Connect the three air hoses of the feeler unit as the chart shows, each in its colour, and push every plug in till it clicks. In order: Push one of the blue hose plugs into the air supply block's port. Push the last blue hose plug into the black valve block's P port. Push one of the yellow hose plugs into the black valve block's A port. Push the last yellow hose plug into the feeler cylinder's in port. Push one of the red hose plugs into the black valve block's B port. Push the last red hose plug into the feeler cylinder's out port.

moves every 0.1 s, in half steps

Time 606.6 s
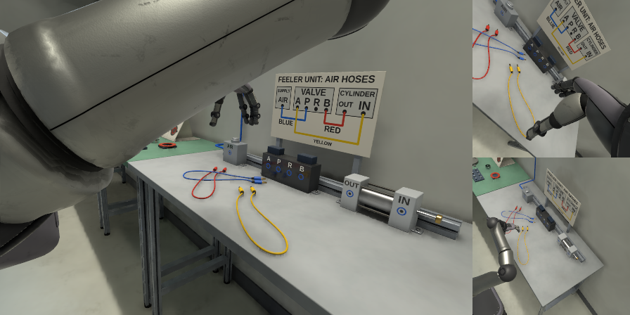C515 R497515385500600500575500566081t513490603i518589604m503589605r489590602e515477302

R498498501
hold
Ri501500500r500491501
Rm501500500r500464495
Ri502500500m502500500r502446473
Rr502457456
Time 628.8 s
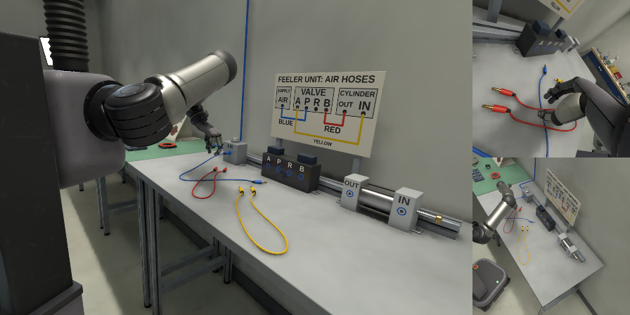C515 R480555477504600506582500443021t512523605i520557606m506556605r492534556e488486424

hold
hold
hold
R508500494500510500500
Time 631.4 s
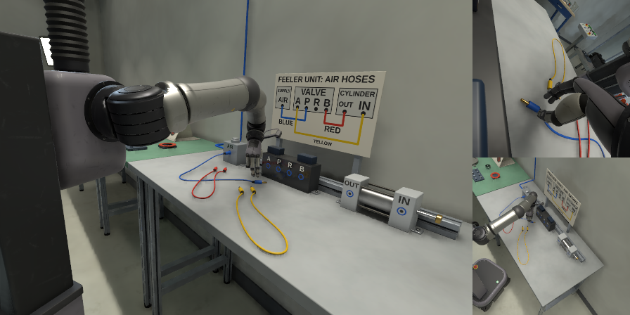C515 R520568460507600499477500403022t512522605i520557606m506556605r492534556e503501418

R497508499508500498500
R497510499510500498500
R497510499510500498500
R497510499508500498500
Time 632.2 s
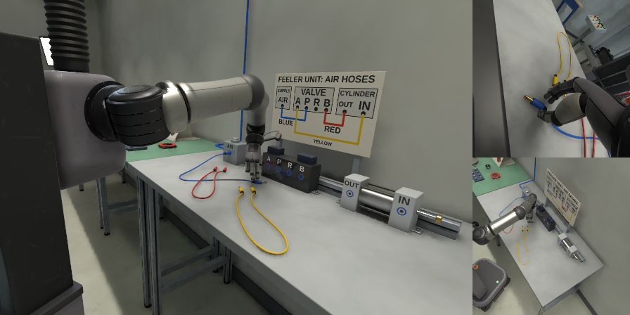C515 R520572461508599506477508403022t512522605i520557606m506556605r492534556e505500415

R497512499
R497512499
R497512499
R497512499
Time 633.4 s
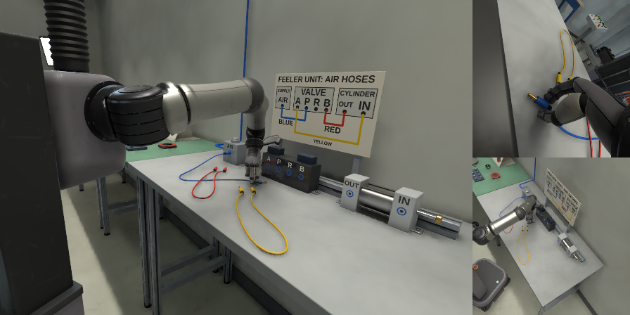C515 R520576461508599507477508403023t512522605i520557606m505557605r492534556e505502415

R497498499
R497498499i500500499
Rt500505500i500494500m500495500
Ri500495500
Rt500505500i500495500m500495500
Rt500505500i500494500m500495500
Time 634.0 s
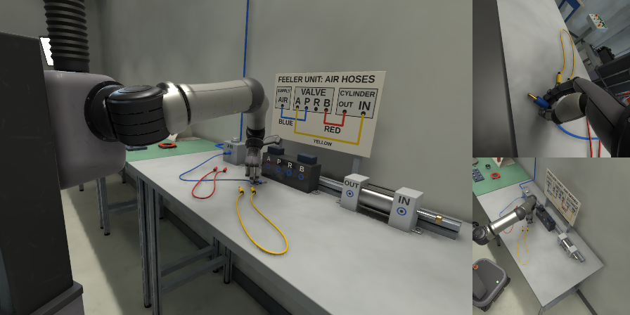C515 R520576461508599507477508403014t512526605i520553605m505552605r492534556e505502415

Rt500505500m500495500
Rt500501500i500494500m500497500
Rt501505498i499498499m500498499
Rt502513495i498495497m500495497r500500498
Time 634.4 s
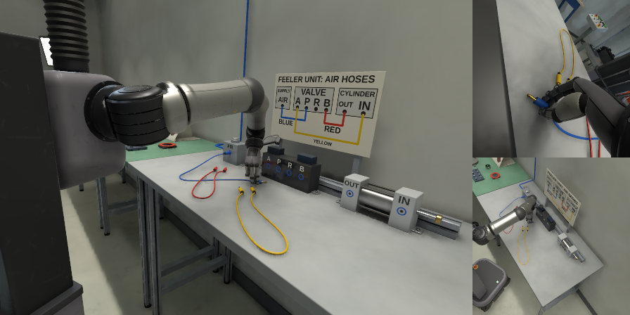C515 R520576460508599507477508403010t512527605i521549606m505550606r492534556e505502415

Rt502520492i498493496m500493495
Rt502519493i498491497m499492496r500500497
Ri498490497
Rt502517494r500500498
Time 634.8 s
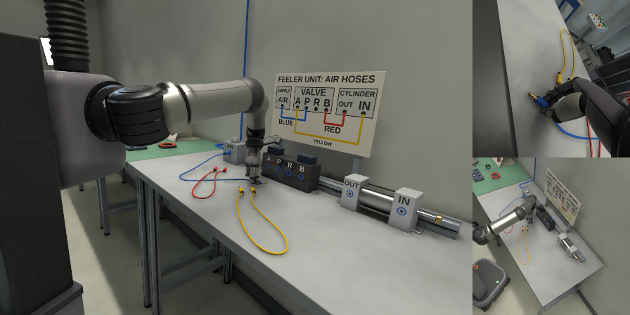C515 R520576461508599507477508403008t512530604i520550606m505550605r492534553e505502415

Rr500500498
Ri499490496r500500498
hold
Rr500500498
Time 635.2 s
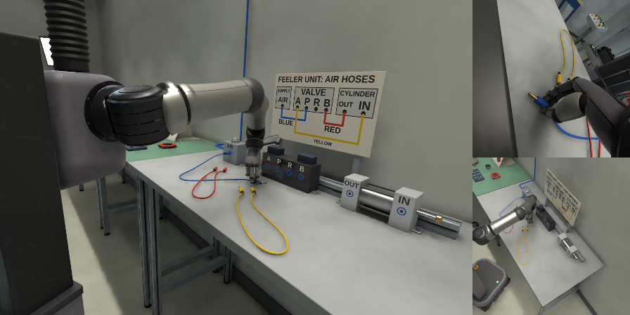C515 R520576461508599507477508403007t512530604i520549605m504549605r492534551e505502415

hold
hold
Rt502518493m500491496r500501498
hold
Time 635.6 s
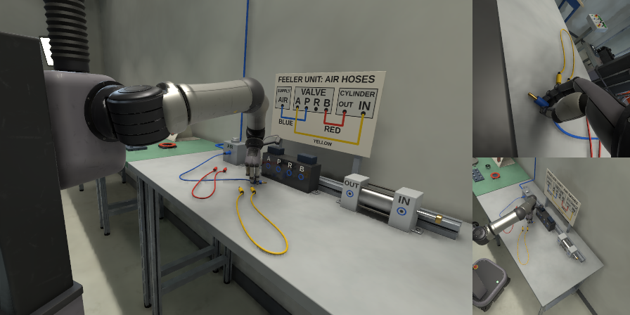C515 R520576461508599507477508403007t512529604i520549605m504549605r492535549e505502415

hold
R497486497
R494466496496500500500
R490438492492494502500
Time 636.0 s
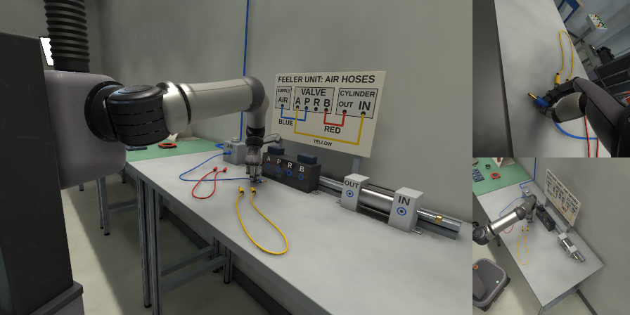C515 R520573460508599506477508403007t512529604i520549605m505549605r492535547e506501415

R484414485487486501500
R482414475487470501500
R479432464489452501500
R479464455491436500500
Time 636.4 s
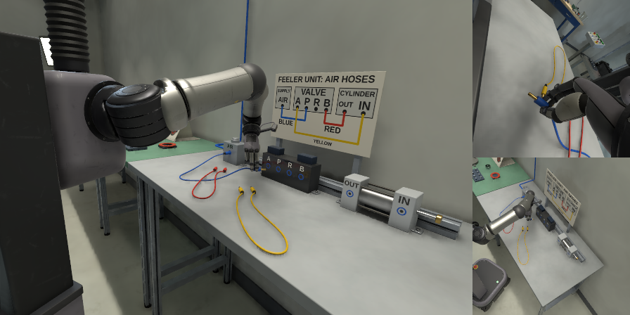C515 R517562456507600501493502400007t512529604i520549605m505549605r492535547e506494412

R479488450496424500500
R483506453497422499500
R485516458500422500500
R494520472500434500500
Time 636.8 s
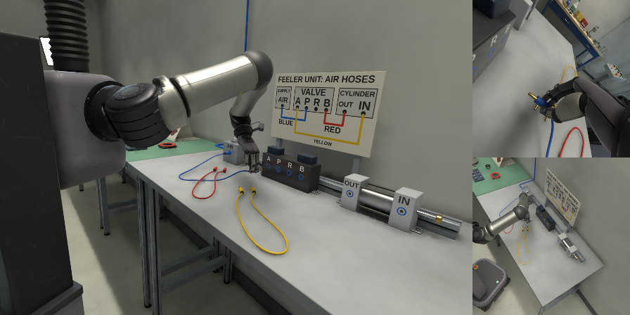C515 R515563450507600503533500405007t512529604i520549605m505549605r492535547e508487405

R505522487498450501500
R510518498498468501500
R508512503497482499500
hold
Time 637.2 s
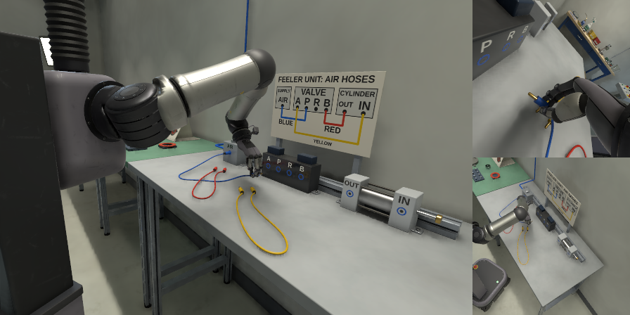C515 R517566449506600503549500413007t512529604i520549605m505549605r492535547e509487403

hold
hold
R497498499502500499500
hold
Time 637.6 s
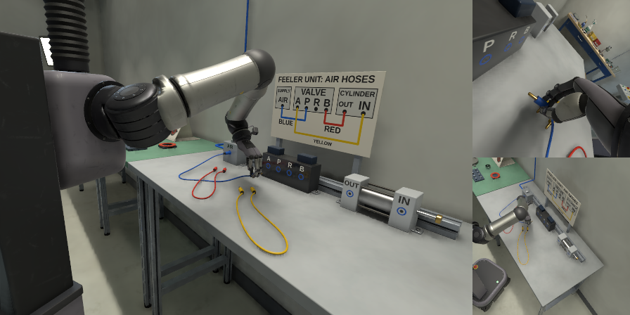C515 R517566449506600503550499413007t512529604i520549605m505549605r492535547e509487404

hold
hold
hold
R511498510500498500500
R527496521500496500500
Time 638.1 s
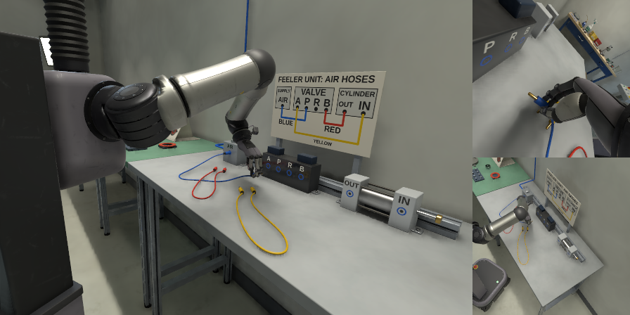C515 R518566450506600504550500414007t512529604i520549605m505549605r492535547e509487403

R546496534500494500500
R559494543502492499500
R563494546502492499500
R558494544501492497500
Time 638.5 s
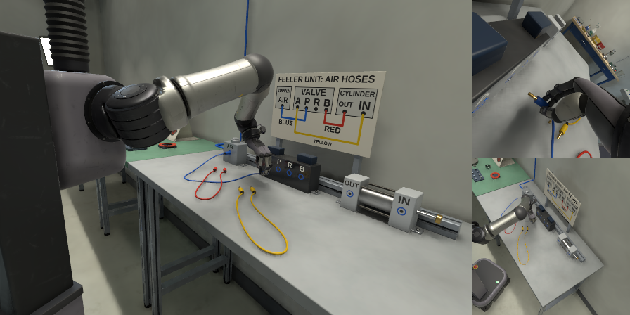C515 R526565456506600504553500415007t512529604i520549605m505549605r492535547e509489406

R547494536
R534496526
R525496521
R519498518
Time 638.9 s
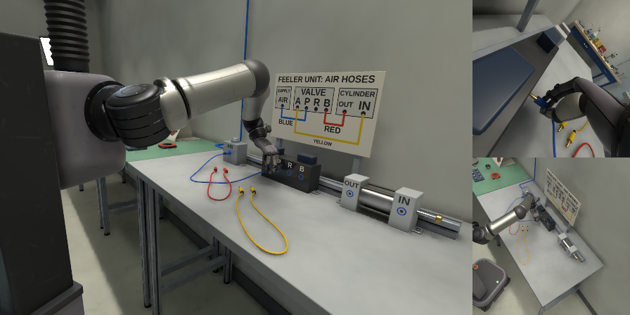C515 R532565460507600504555500416007t512529604i520549605m505549605r492535547e507492409

hold
R505498506
hold
hold
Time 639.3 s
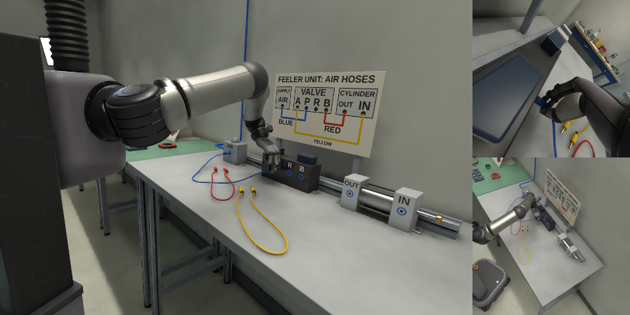C515 R534565461507600504555500416007t512529604i520549605m505549605r492535547e507493411

hold
R503498505t503522491i498489496m500490495r500501500
R507498510t505533482i496483492m500484491
R511498515t506536479i496481491m499482490
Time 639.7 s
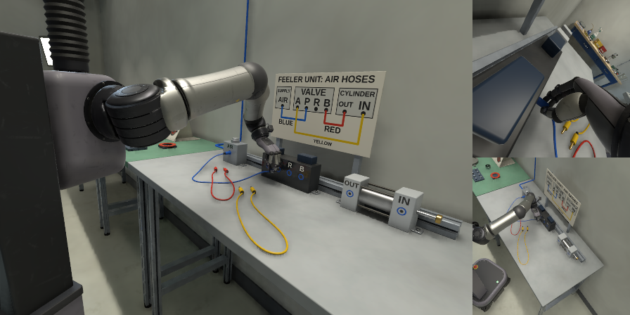C515 R534565462507600504555500416006t510531604i516549605m502549605r492536547e506493411

R514498516i498480491
R516498517t508535479i501480491
R516500517r500500499
R515498519
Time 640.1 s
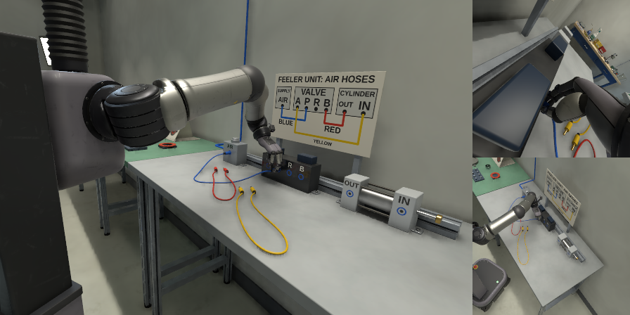C515 R536565463507600504555499416005t511531603i519549605m505549605r492536547e505495413

R518500520
R518500520
hold
hold
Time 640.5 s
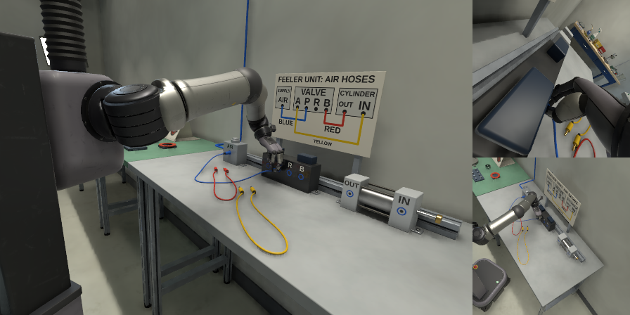C515 R537565464506600503554499416005t510532603i519549605m505549605r492536547e504497415

hold
hold
R505500506t506527486i498484493m499486492
R499500498t502510497i500495498m500495498
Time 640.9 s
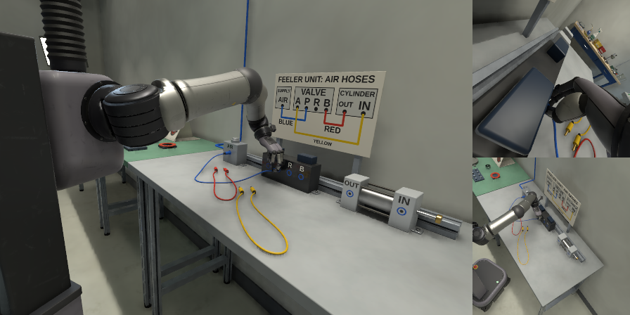C515 R537565464507600504554499416006t510531603i519549605m504549605r492536547e504497415

R497500497t500499500i500501500m501501500
R497498497t500498500i500502500m501502500
R490488492t500497500i499503500m500503500
R479474483501498502500t500497500i500504500m500504500
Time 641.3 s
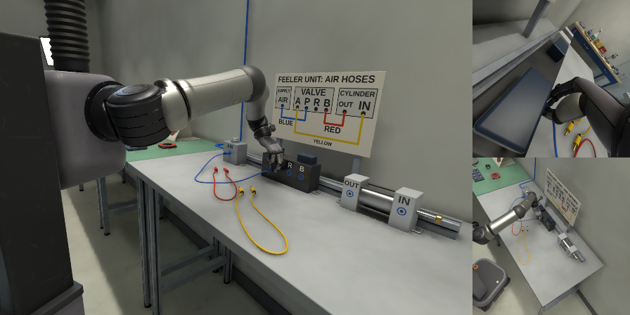C515 R536564464507600504555500416012t510528604i518553606m505552605r492536547e505495413

R460456466499488503500t501494500i500505500m500506500r500499504
R443446447499476503500t502495501i501503500m500504500
R430452433499456503500r500499504
R422466426500438500500r500499505
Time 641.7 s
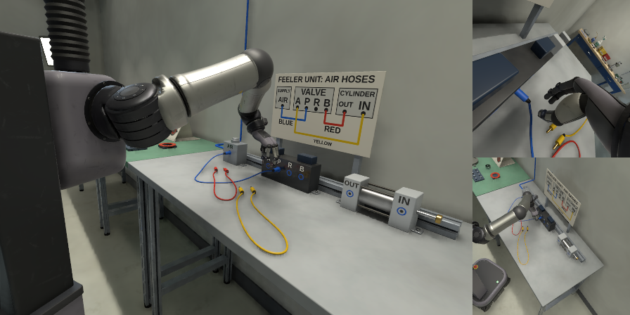C515 R529557457505600505566500425021t512523605i519556606m505557605r492535551e508486405

R418486423500422500500t501499500
R419498425500414500500r500499504
R422510426498412501500
R425520429498412501500
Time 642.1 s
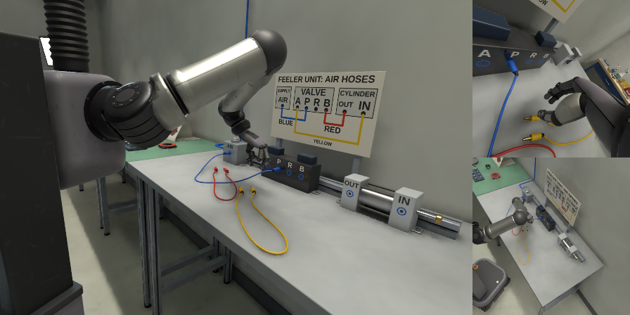C515 R517557445503600507592500460022t512522605i519556606m505557605r492534555e512480389

R431536435498420501500
R437550445501430502500
R453558460501450502500
R469556477501468502500
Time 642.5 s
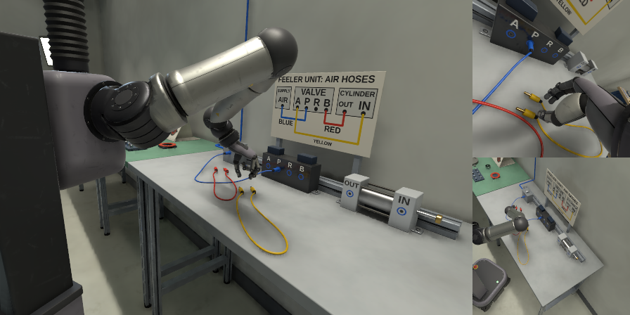C515 R508564437500600508600500494022t512522605i519556606m505557605r492534556e516481380

R483540488
hold
hold
hold
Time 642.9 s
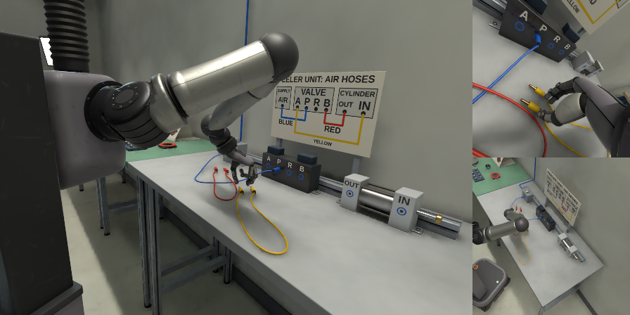C515 R507568436500600508600500499022t512522605i519556606m505557605r492534556e516483380

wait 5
R501500502
hold
hold
hold
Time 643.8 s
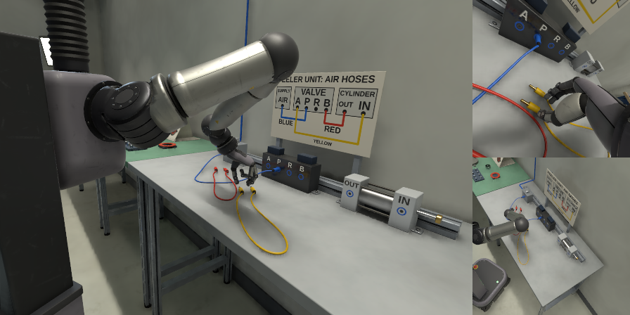C515 R507568436500600508600501499022t512522605i519556606m505557605r492534556e517483380

hold
Rt500498500i501502500m500502500
R496502500499500498500
R493506499t500497500i500503500m500503500
R491510500
R491512500i500502500
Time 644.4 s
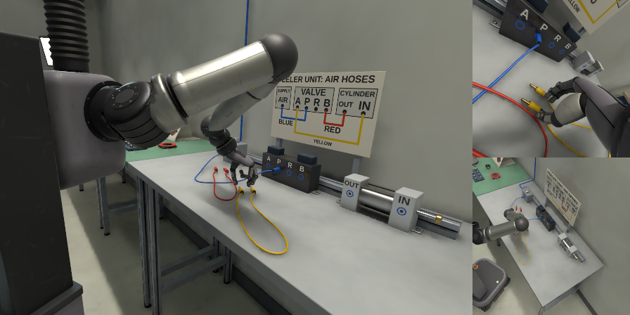C515 R507569436500600507600500499028t512519605i520559606m505560606r492534556e516483381

R493512499498502501500
R493512499t500499500i500501500m500501500
R496512500
R496514500499500498500
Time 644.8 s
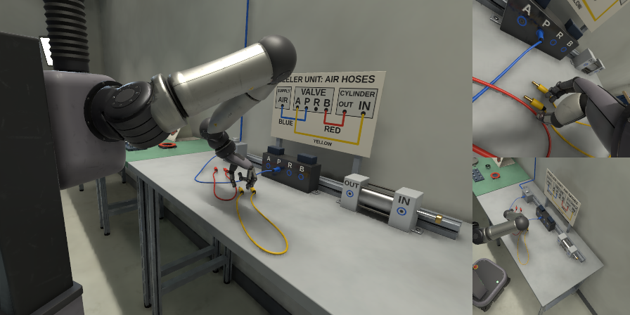C515 R506571436500600507600500498030t512518605i520560606m505561606r492534556e516483383

R496514500
R497514499
R498514501
R498514501t501501500i500499500m500499500
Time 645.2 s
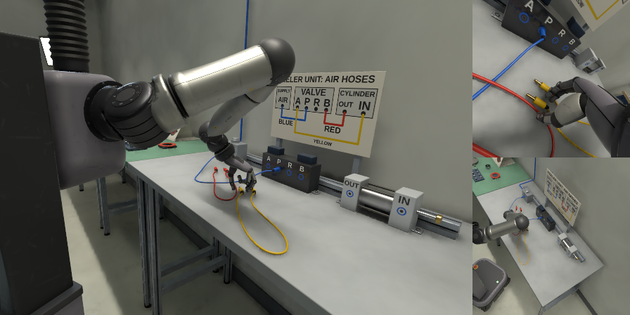C515 R506574436501600506600500498030t512518605i520560606m505561606r492534556e516484385

R500510500
R500506500t500503500i500497500m500496500
R502504499t500505499i500497499m500497499
R504504500t500502500i500498500m500498500
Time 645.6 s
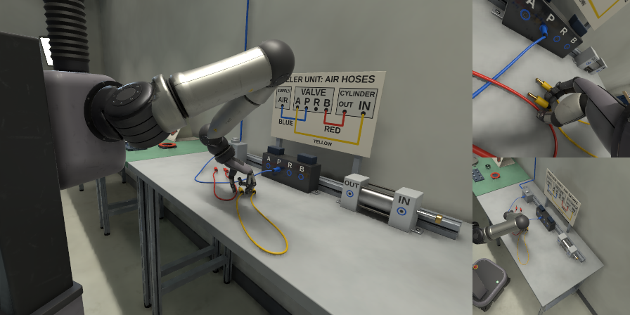C515 R506575436501600506600499498025t513521604i520558605m505558605r492534556e516485386

R504506500t500506499i500496499m500497499r500500499
R502508499t500499500i500501500m501500500r500501500
R500510500t500499500i500501500r500501500e504512500
R497510499r500500501
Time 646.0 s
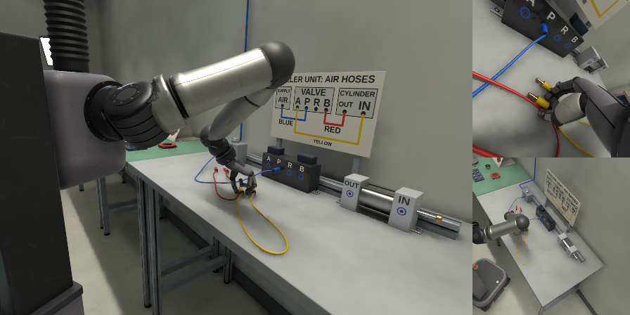C515 R507576436501600506600499498022t513523604i520557605m505556605r492534555e516486386

R498498501m500501501e500500500
hold
R498498501t500498501
hold
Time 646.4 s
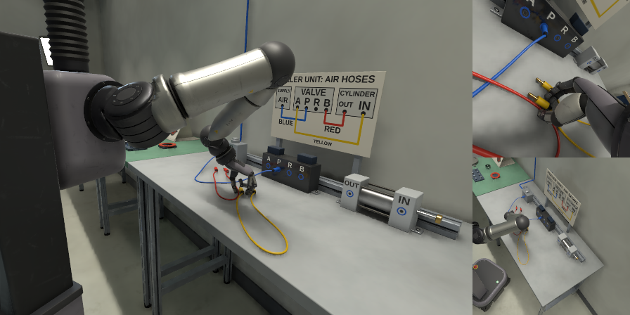C515 R507576436501600506600499498023t513522604i520557605m505556605r492534556e516486386

Rm500502501
hold
Rt500505500i500496500m500497501
Rt500506500m500495500
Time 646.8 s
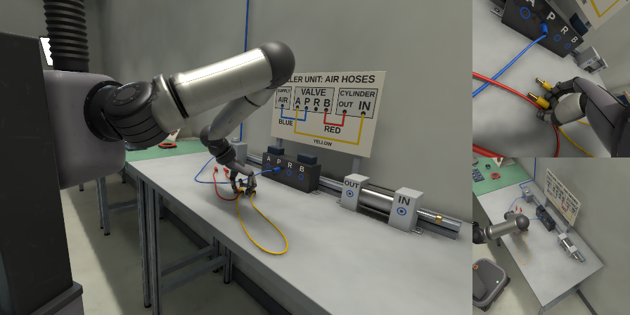C515 R507576436501600506600499498023t513522605i520557605m505556605r492534556e516485386

Rt500506500i500495500m500495500
Rt500506500i500495500m500494500
Rt500506500i500495500m500499500
Rt500507499i500501500
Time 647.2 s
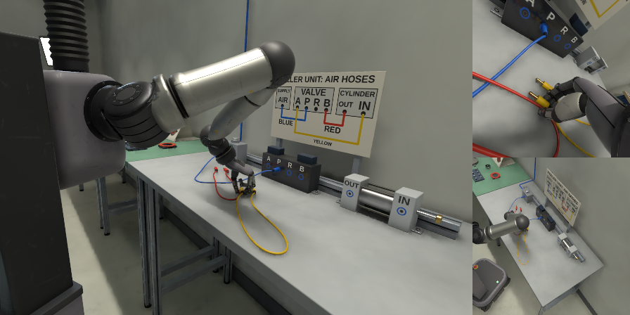C515 R507576436501600506600499498013t513526606i520552606m505552606r492534556e516485386

Rt500509499i500501500
Rt500510499
hold
Rt500511499
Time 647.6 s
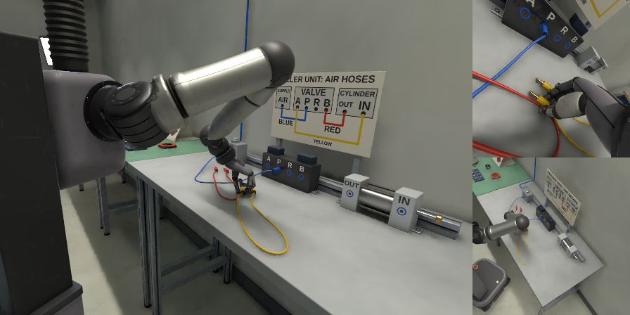C515 R507576436501600507600500498012t513529606i520554606m505553606r492534556e516485386

Rt500511498i500497499
R500498500t500515495i499493498m500495498r500500499
R500484500500502500500t501523492i498488497m499490496r500500497
R499462503500506500500t502527489i498487496m499488495
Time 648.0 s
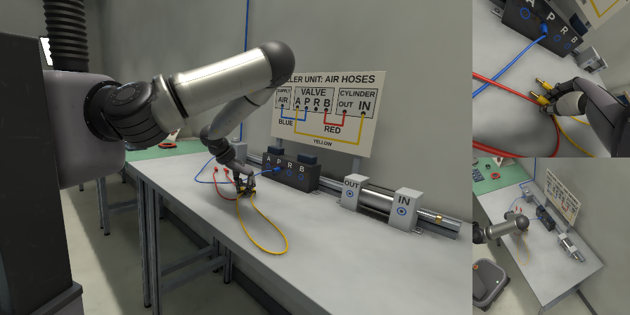C515 R507576436500600506600500498008t513532606i520553606m505553605r492534555e516485386

R496442511500522500500t502526490
R492430521500540500500i498488496r500500498
R487440530500556500500r500500498
R486456537500568500500r500500498
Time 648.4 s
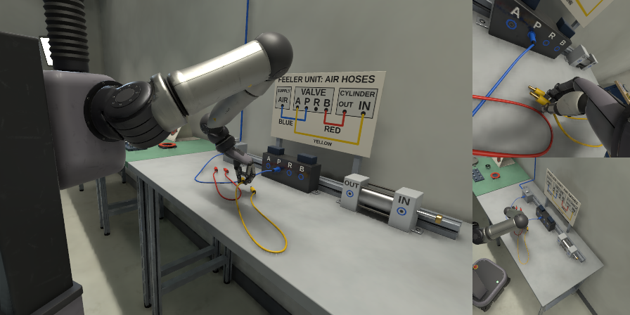C515 R507567438501600507598500482007t511533606i520552606m505552605r492534552e514481386

R483474541500576500500
R484486542500580500500r500500498
R483494545500582500500
R487500548500580500500
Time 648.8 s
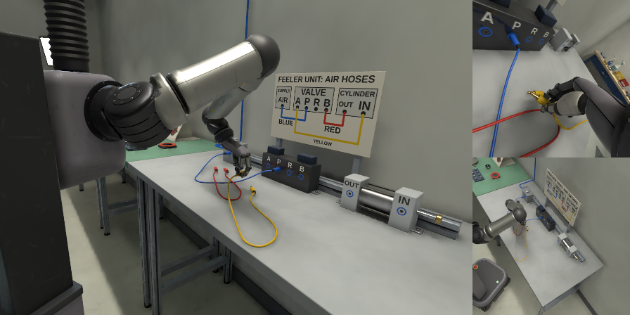C515 R505564445504600506583500444007t511533606i520552606m505552605r492534550e509481398

R496504553500578500500r500501498
R506508557500572500500
R519510555500556500500
R527510549500536500500
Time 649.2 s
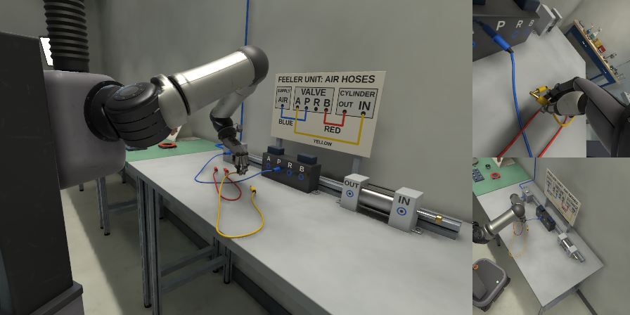C515 R506565453506600503556500417007t511533606i520552606m505552605r492535548e505485408

R522508534502518499500r500501499
R513504518502508499500
hold
R501498502
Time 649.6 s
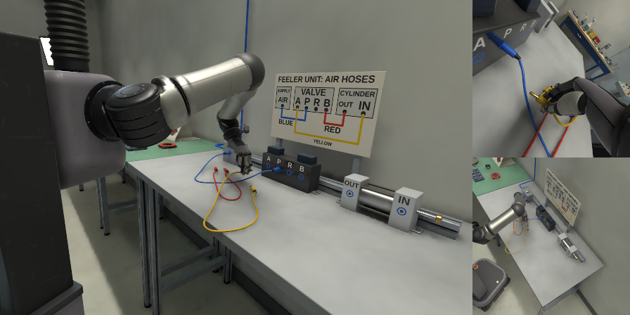C515 R509566457506600503549500413007t511533606i520553606m505552605r492536547e504488411

hold
hold
hold
R497498499
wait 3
R509498511
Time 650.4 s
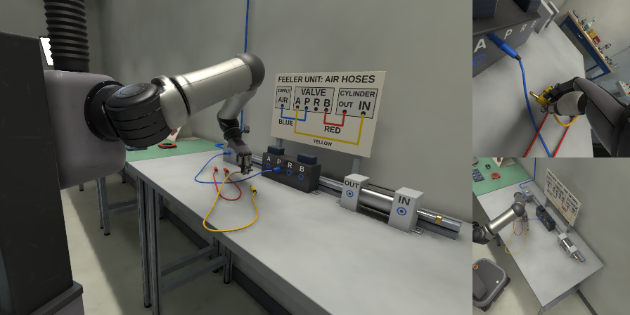C515 R509566457506600504549500413007t511533606i520553606m505552605r492536547e504488411

R524498524502498499500
R543498542501498497500
R555496554503496497500
R559496557503496497500
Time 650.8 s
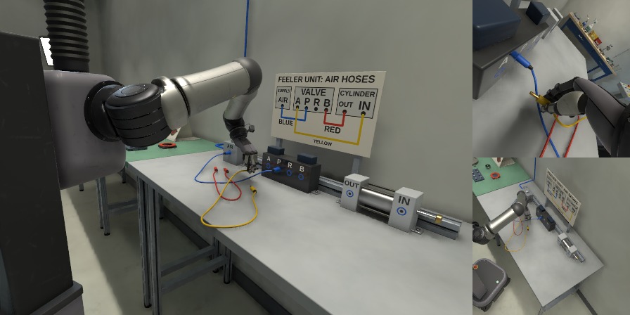C515 R515566463507600504550500413007t511533606i520553606m505552605r492536547e503490414

R555496554505496496500
R546498543
R535498532
R526498523
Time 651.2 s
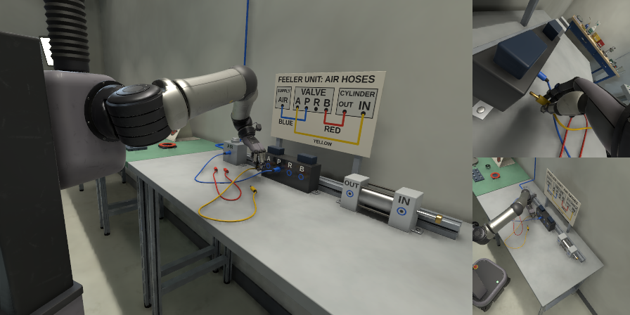C515 R523566470508600506551501414007t511533606i520553606m505552605r492536547e501495418

R520498519
hold
hold
hold
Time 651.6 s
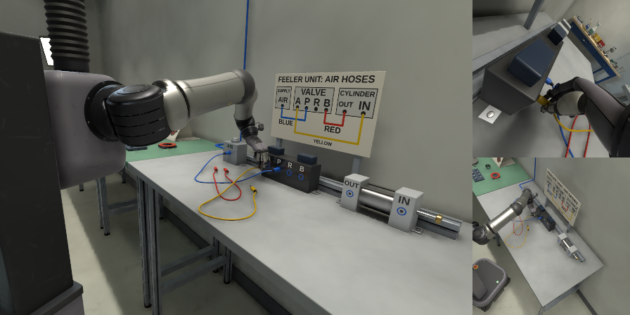C515 R525566472508599506551501414007t511533606i520553606m505552605r492536547e499497420

hold
hold
R504498505t505534483i497483493m499484492
R509496509t507543474i496478490m499479489
R512498512t508544473i496477490
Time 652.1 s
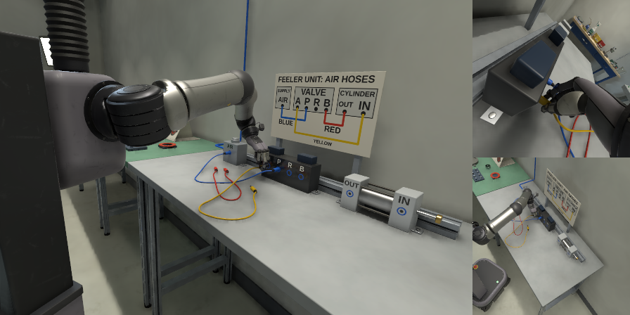C515 R526566472508600506551501414005t510534606i521552606m504552605r492536547e499497420

R514496516t508543473
R515498519i494478490
R516498521
R516498521
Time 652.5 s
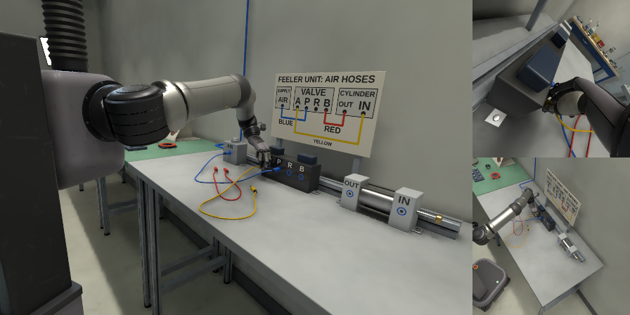C515 R527566474508600505550501414005t509535605i522552606m505553606r492536547e498500422

R519496522
R518498520
hold
R514496516
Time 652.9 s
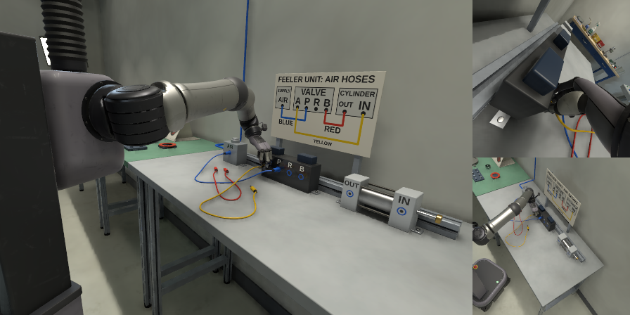C515 R528566475508600505550501413004t508536605i522552606m504553606r492536547e496502424

hold
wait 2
R503496505t507533483i495483493m500483492
R497496499t502512496i498494498m500494498
R497496497t500499500i501500500m500501500
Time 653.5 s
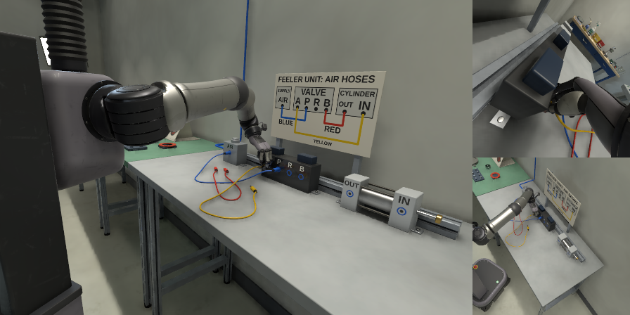C515 R528566475508600506550501413006t508535605i521553606m504553606r492536547e497501423

R497494497t500498500i502501500m500502500
R490480493t500497500i501502500m500503500
R483458486498498501500t500497499i500504499m500503499
R471430471496494502500t502487499i499507499m500508499r500499504
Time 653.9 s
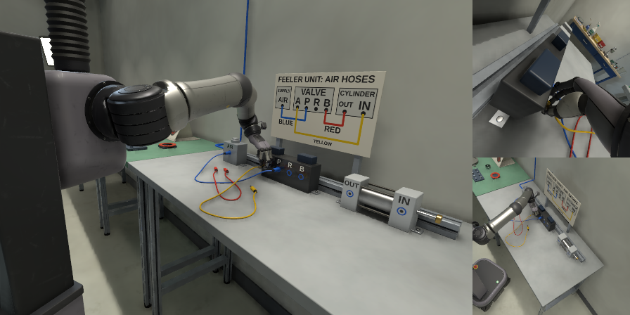C515 R528564474508599506551501414012t508532605i523556606m504557606r492536547e498498421

R462414456495488504500t503493499i498501499m501502499r500498505
R460418432495466504500t503492500i498502500m501503500r500498505
R464434411496442502500t502497500i499498500m501499500r500499504
R469462395498420501500i499498500m500497500r500500503
